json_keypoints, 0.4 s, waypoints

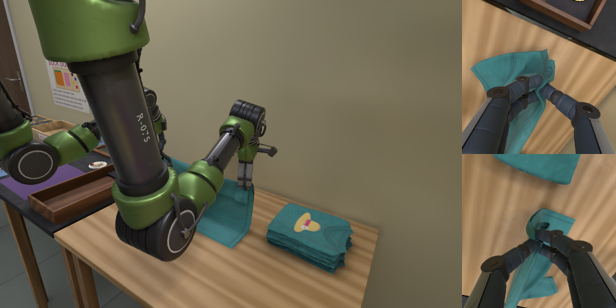R 551 -180 161, 0 0 -100, -93 -38 0, 0, tips 0 -7 145, 12 5 147, -12 4 147. L 561 191 162, 0 0 -100, 97 24 0, 0, tips 0 9 145, 12 -3 147, -12 -4 146. Base. Camera -107 -502 557, 80 46 -38, 51 -86 3
{"right": {"points": [551.4, -179.3, 281.1, 560.5, -176.0, 161.1, 542.0, -183.5, 161.1], "thumb": [0.0, -7.1, 145.2], "index": [11.5, 4.7, 146.7], "middle": [-11.5, 3.6, 146.7]}, "left": {"points": [561.6, 190.9, 282.0, 571.2, 193.3, 162.0, 551.8, 188.4, 162.0], "thumb": [0.0, 9.4, 144.6], "index": [11.5, -3.4, 146.5], "middle": [-11.5, -4.0, 145.9]}, "base": [0.0, 0.0, 0.000]}

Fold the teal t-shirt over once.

{"right": {"points": [549.7, -178.9, 281.5, 558.9, -175.6, 161.5, 540.3, -183.2, 161.5], "thumb": [0.0, 18.0, 130.3], "index": [11.5, -14.5, 136.4], "middle": [-11.5, -16.4, 136.3]}, "left": {"points": [559.7, 191.1, 282.5, 569.3, 193.4, 162.5, 549.9, 188.6, 162.5], "thumb": [0.0, -14.3, 131.4], "index": [11.5, 16.2, 135.9], "middle": [-11.5, 14.5, 136.1]}, "base": [-0.3, 0.0, 0.000]}
